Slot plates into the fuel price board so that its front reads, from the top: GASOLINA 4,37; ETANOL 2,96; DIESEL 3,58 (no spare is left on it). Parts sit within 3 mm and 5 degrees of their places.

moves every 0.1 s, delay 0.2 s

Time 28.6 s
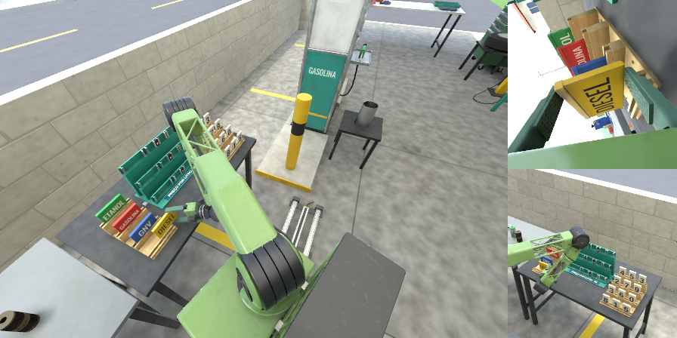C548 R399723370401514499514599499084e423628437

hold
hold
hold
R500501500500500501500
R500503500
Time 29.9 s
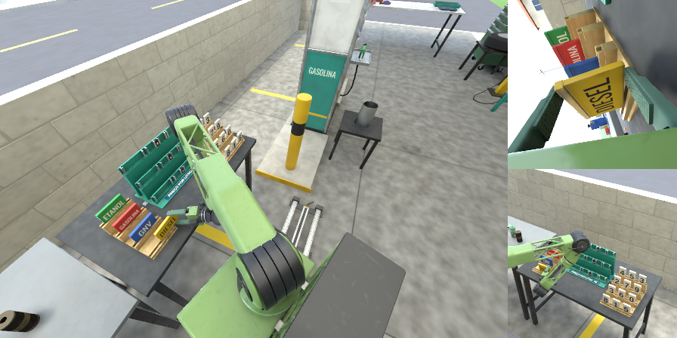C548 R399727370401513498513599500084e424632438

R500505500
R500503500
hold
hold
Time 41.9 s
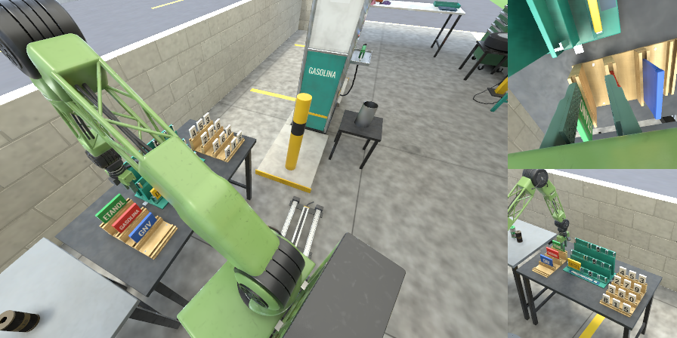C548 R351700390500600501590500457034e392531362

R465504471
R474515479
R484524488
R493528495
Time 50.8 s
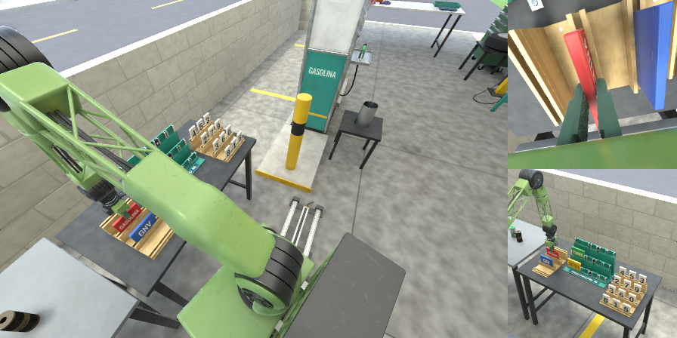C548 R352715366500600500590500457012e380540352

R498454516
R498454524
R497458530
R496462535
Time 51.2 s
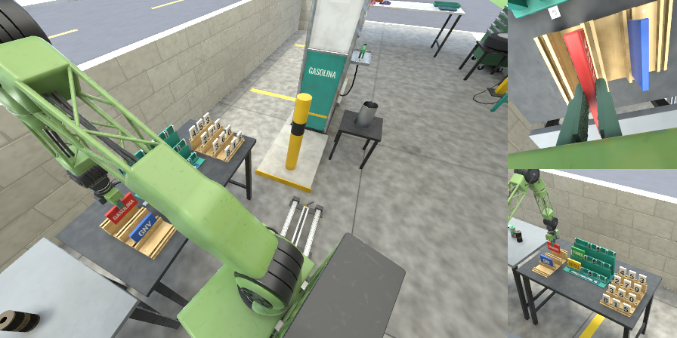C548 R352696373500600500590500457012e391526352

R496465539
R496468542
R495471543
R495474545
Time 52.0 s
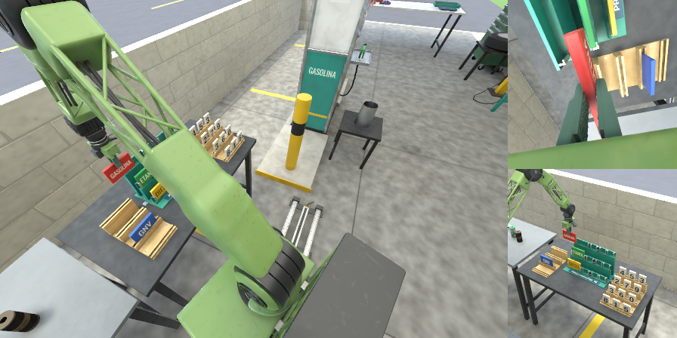C548 R348669410500600500590500457012e408517365

R495496544
R497507531
R498514516
R499511506
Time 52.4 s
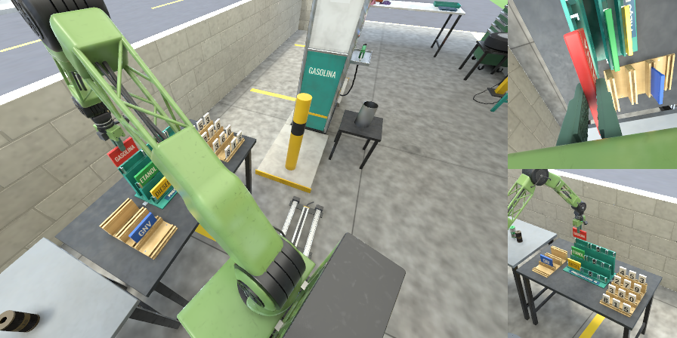C548 R347667428500600500590500457012e409523374

hold
hold
hold
hold
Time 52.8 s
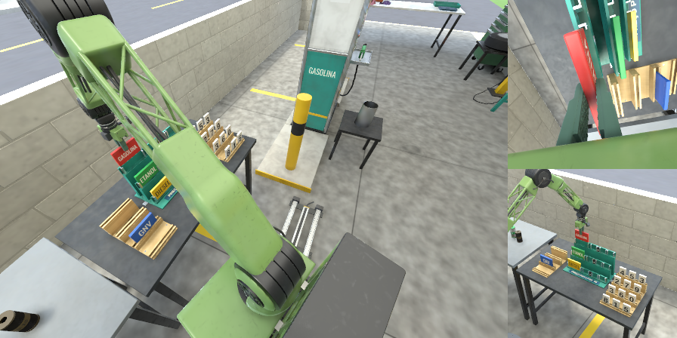C548 R346670430500600500590500457012e408525376

hold
R500500500
R501502500500500499500
R501503501
R500504500
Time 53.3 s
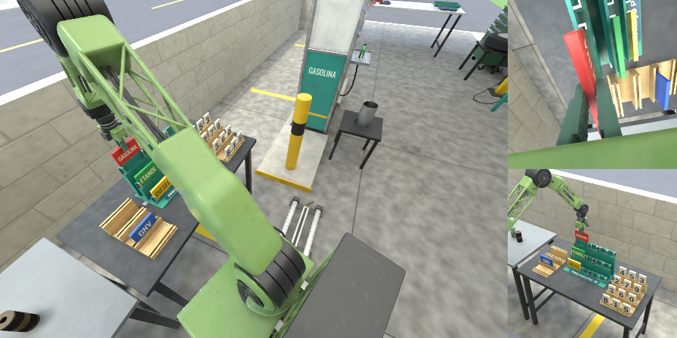C548 R347671430500600500590500457012e408526376

R500505500
R500505500
R501505500
R500505500
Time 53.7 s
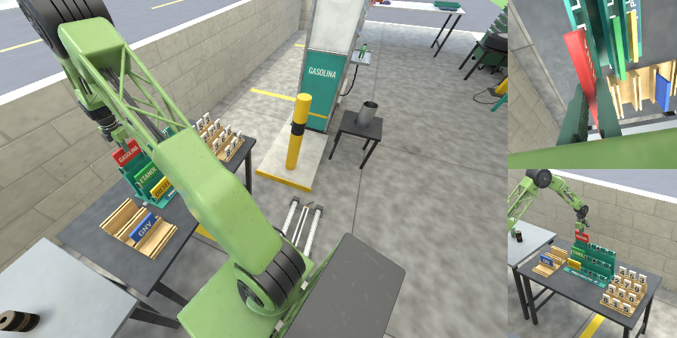C548 R347673430501600500590499457012e407527377

R500505500
R500505500
R500505500
R500504500
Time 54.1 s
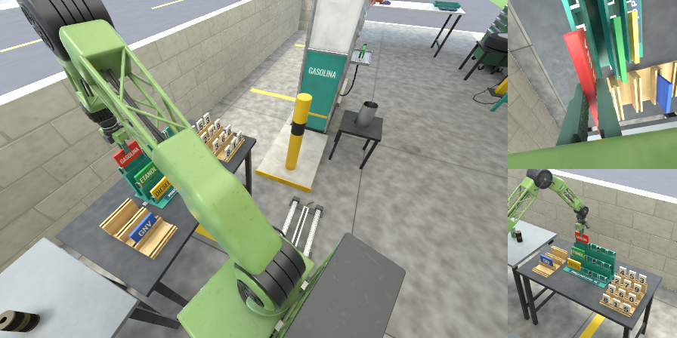C548 R347675430501600500590499457012e407528377

R500504500
R500505500
R500505500
R500505500
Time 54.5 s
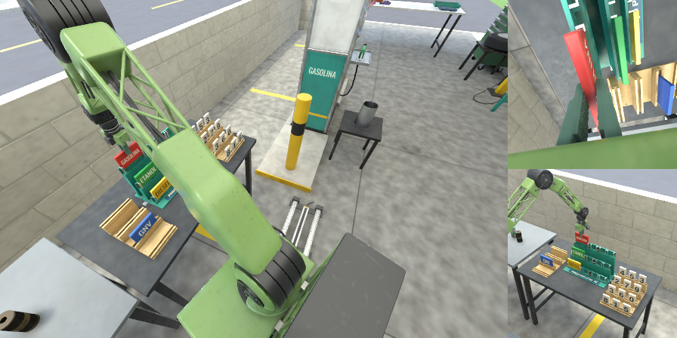C548 R347677430501600500590500457012e406529378

R500505500
R500505500
R500505500
R500505500
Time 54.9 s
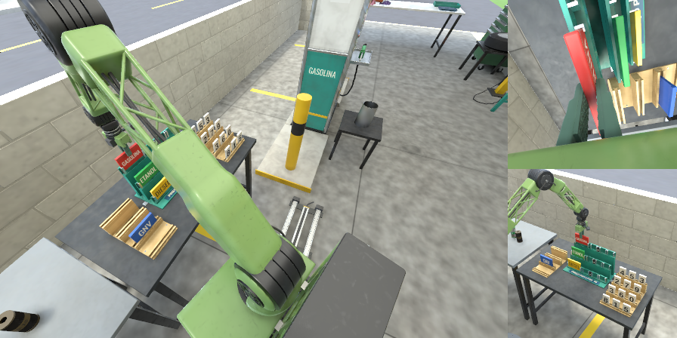C548 R347680430501600500590499457012e405531379

R500505500
R500505500
R500503500
hold
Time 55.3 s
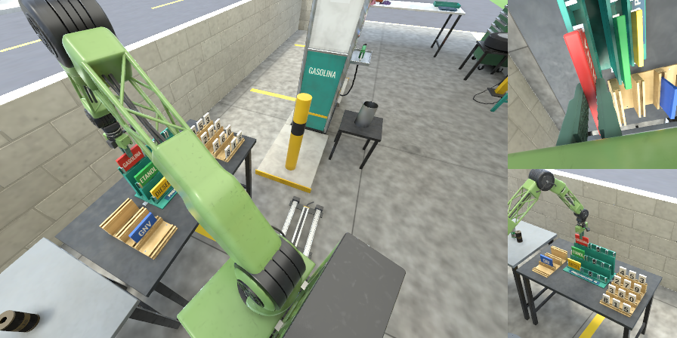C548 R347682430501600500590499457012e404532380

hold
R500501500499500500522
hold
hold
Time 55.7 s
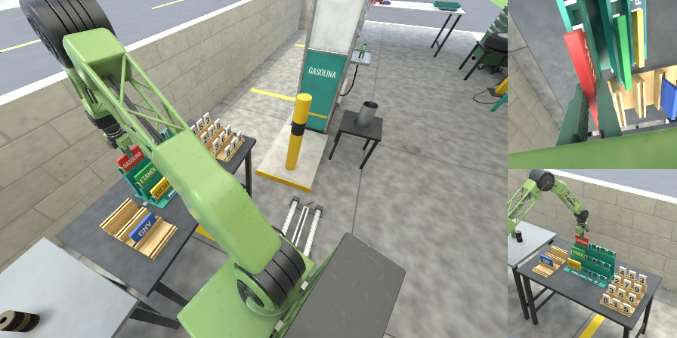C548 R347682430501600500590499457016e404533380

R500499500
hold
hold
hold
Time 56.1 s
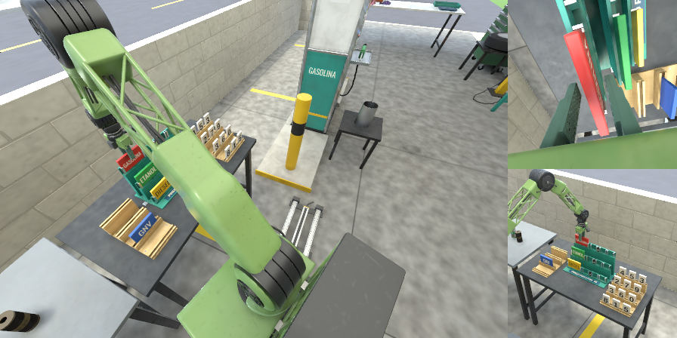C548 R347682430501600499590499457034e404533380

hold
hold
R500486500
R500472500
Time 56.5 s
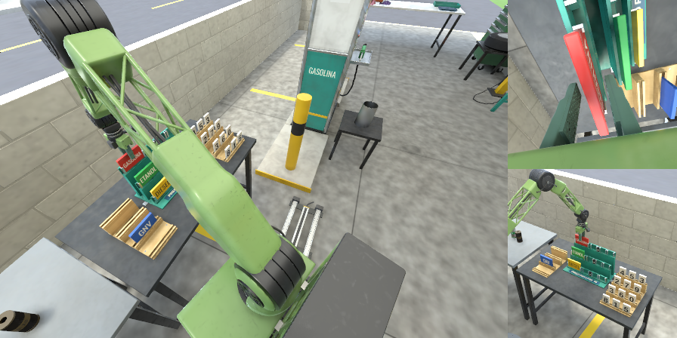C548 R347682430501600499590499457034e404533380

R501465499
R500468500
R500481500
R500493500
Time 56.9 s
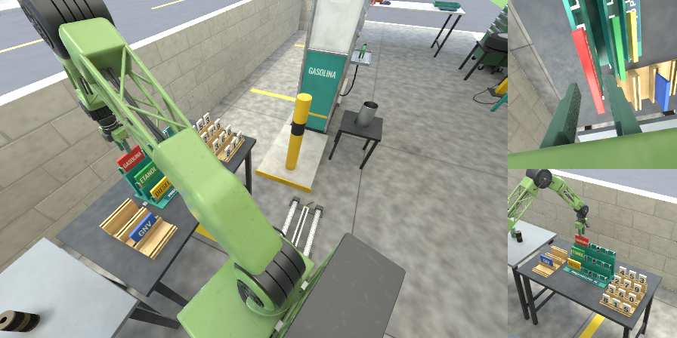C548 R347669430501600499590499457034e409525376

hold
hold
R500500500 B500499499
B503491489
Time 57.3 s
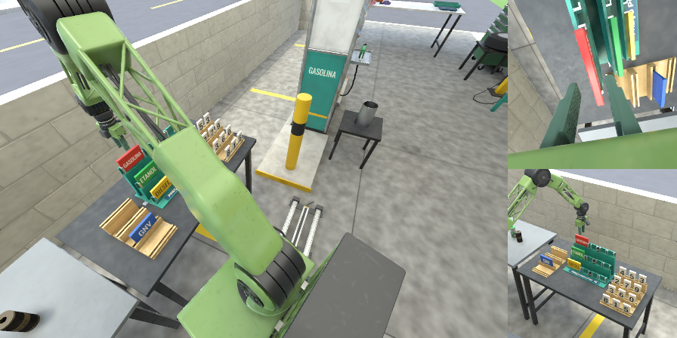C548 R347667430501600499590499457034e409524375

B507478472
B511464455
B515455445
B517455444
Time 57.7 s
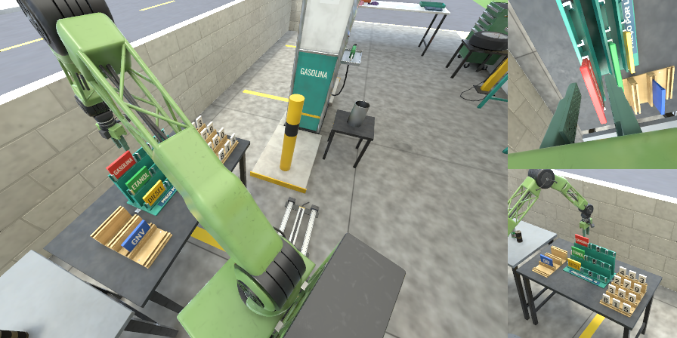C548 R347667430501600500590499457034e409524376

B516462452
B512474466
B506489485
hold
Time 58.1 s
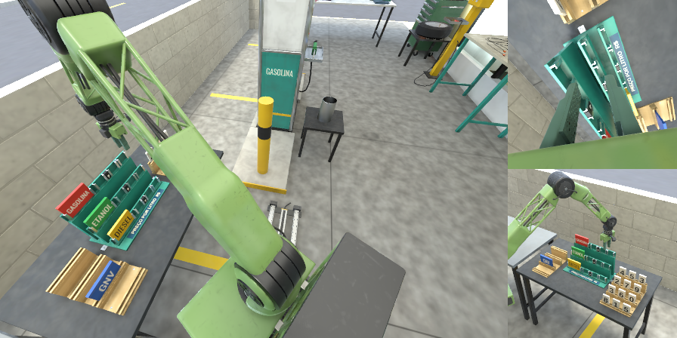C548 R347667430500600499590499457034e409524375

hold
hold
hold
hold
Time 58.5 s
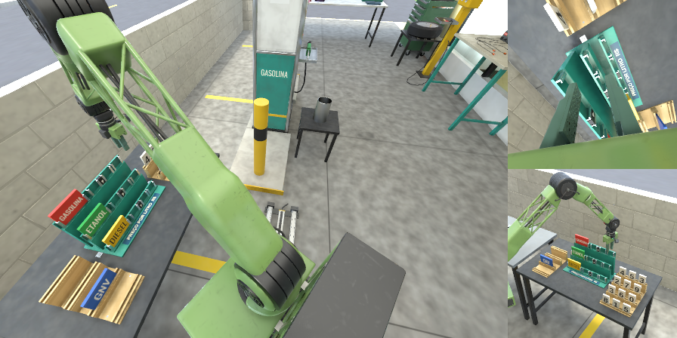C548 R347667430501600499590499457034e409524375

hold
R511509506500497500500
R523518512500494500500
R532526516500493500500
R536530517500493500500
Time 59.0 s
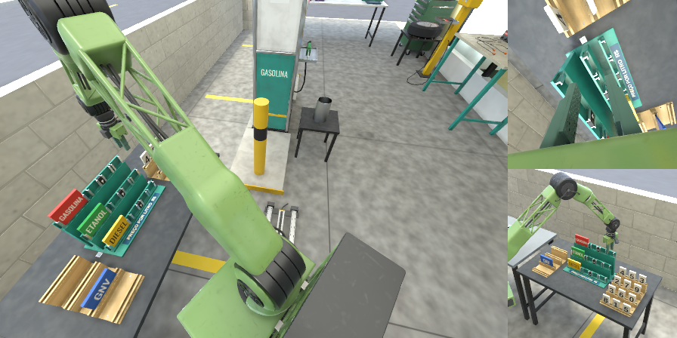C548 R350670432501600499592499460034e411525379

R538534518500493501500
R537536519500493501500
R536537517501492500500
R534538516501493500500
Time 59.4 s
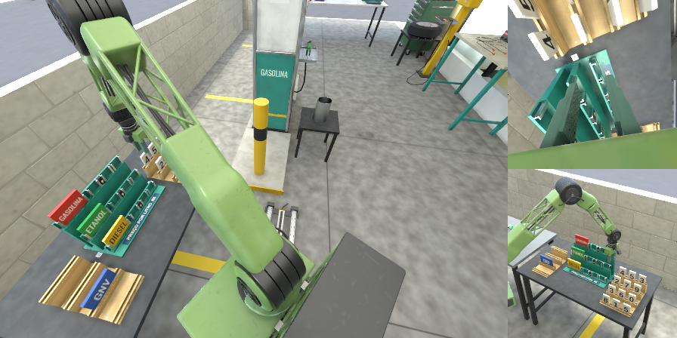C548 R366684439500600499595500470034e416531389

R531541515500496500500
R528544514
R521547510
R513547506
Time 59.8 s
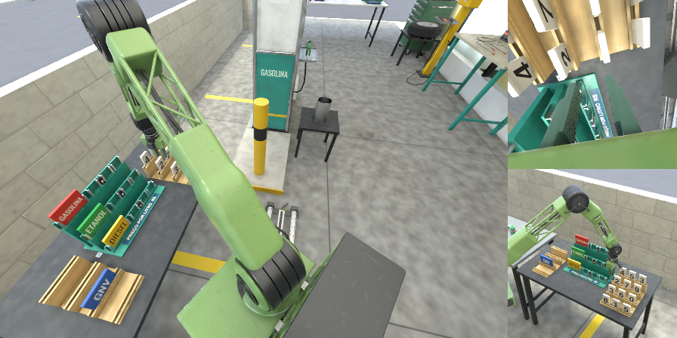C548 R380702447500600499598500478034e419541402

R506542503
R501532501
R500517500
hold
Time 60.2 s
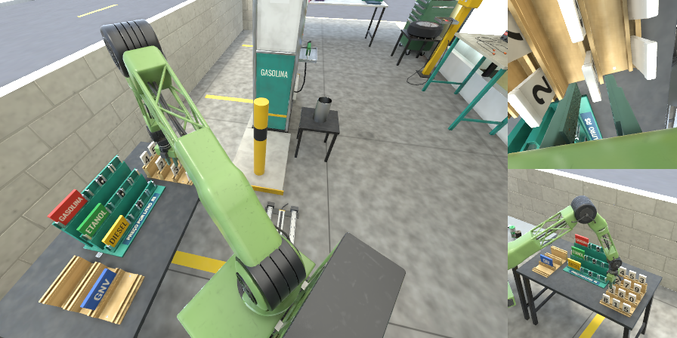C548 R386721449500600499598500478034e416555409

hold
hold
hold
hold
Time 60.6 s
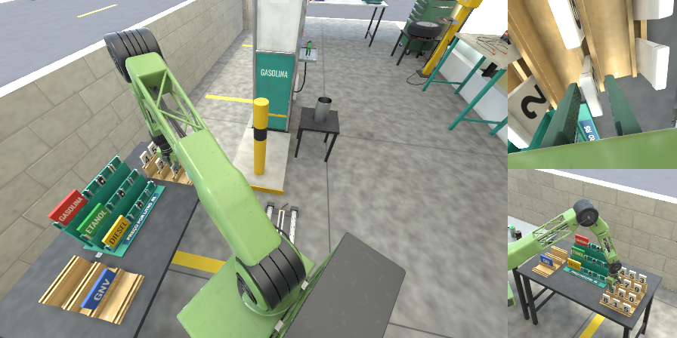C548 R386724449500600499598500478034e416556410

hold
R499500499
hold
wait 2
R500500500500500500473
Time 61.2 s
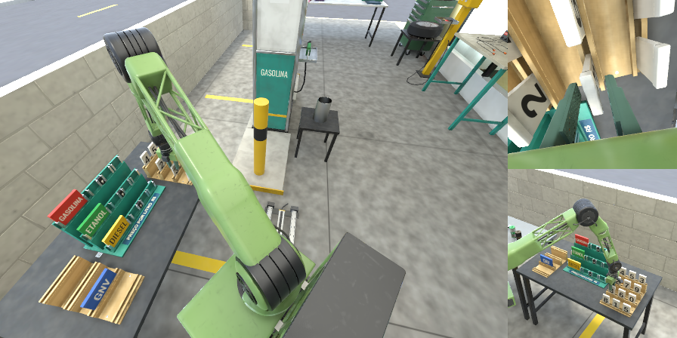C548 R385724449500600499598500478034e416556410

hold
hold
hold
hold
hold
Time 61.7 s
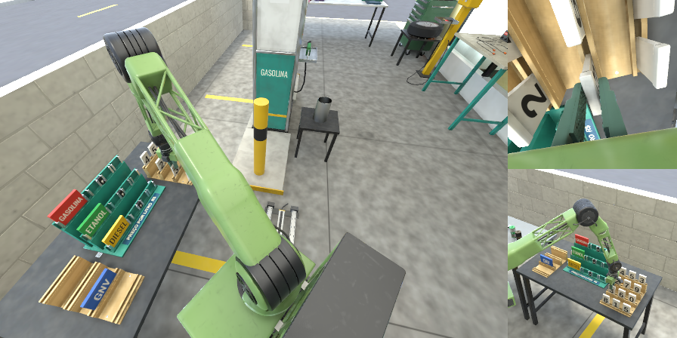C548 R385724449500600499598500478012e416556410

R500498500
R500488499
R498478495
R490478483
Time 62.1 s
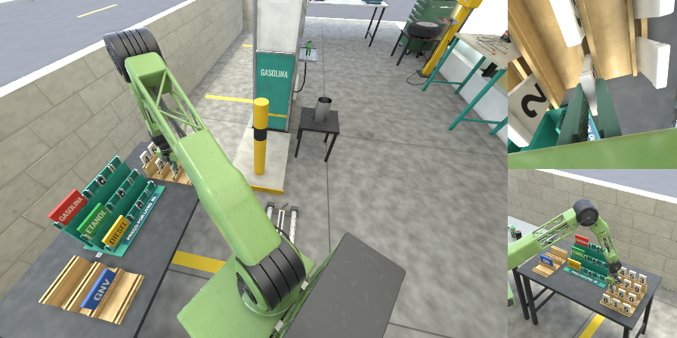C548 R385723448500600499598500478012e416554409

R482484471
R478488462
R477490459
R476492458
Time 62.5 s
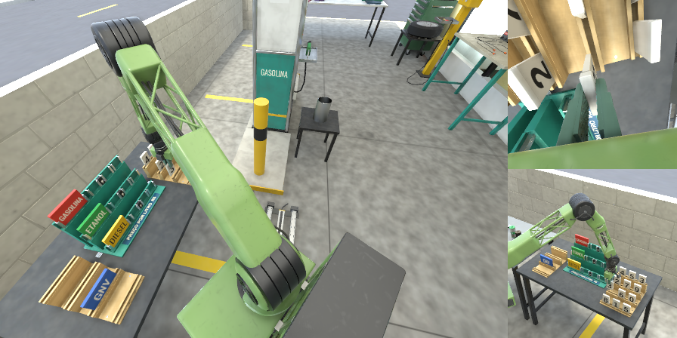C548 R380714439500600500598500478012e412546400

R475494458
R476494458
R476494458
R476496458
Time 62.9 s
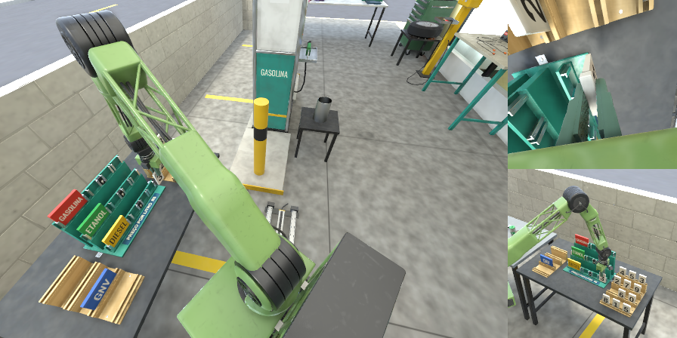C548 R369711421500600500598500478012e402541387

R475498458
R475499458
R476499457
R477501459
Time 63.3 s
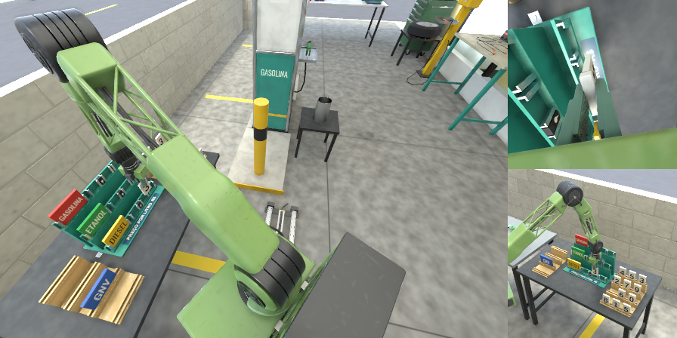C548 R358709402500600500598500478012e393539373

R479505463
R485510474
R491512486
R496509495
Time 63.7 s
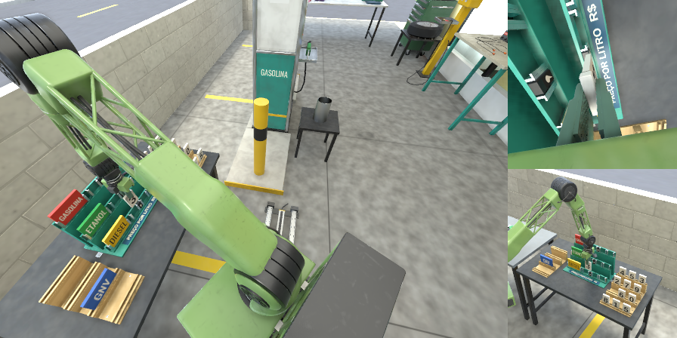C548 R348711385500600500598500478012e385541362

hold
R501499500
hold
R500500500
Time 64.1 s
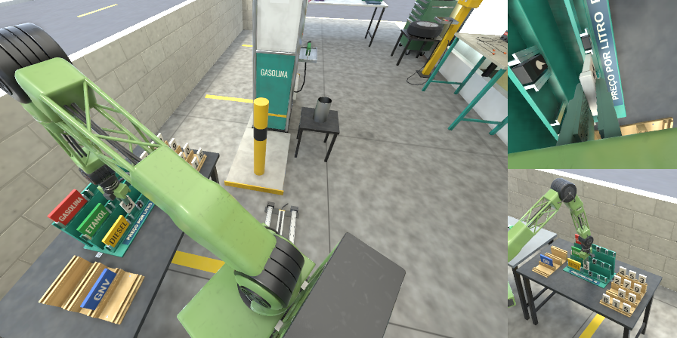C548 R346714383500600500598500478012e383542362

R499501500
R499502500
R500505500500499500500
R500508500
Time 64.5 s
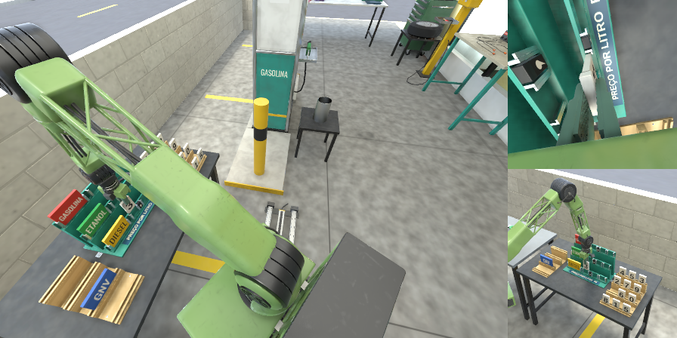C548 R346714383500600500598500478012e383543362

R500512500
R500516500
R500518500
R500518500
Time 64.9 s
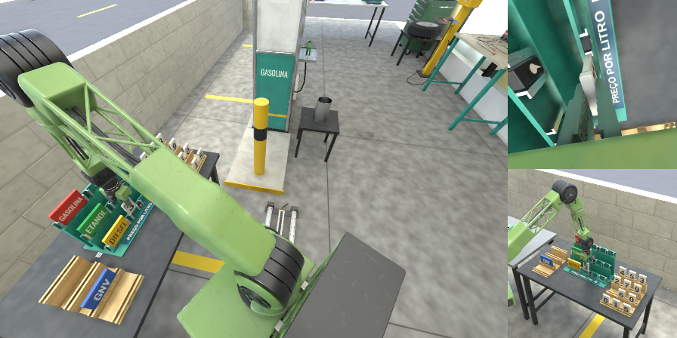C548 R346719383500600499598500479012e381547363

R501514500
R500508500
R500503500
hold
